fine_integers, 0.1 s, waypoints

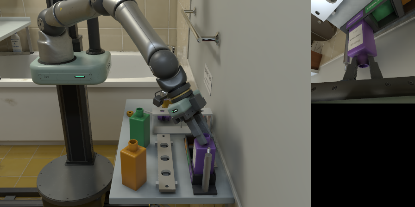R 645 560 141, 33 49 -80, -83 56 0, 25. Camera 1324 417 572, -90 1 -44, 1 100 0
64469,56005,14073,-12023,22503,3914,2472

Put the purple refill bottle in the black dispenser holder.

64407,56023,14049,-12018,22500,3920,4265
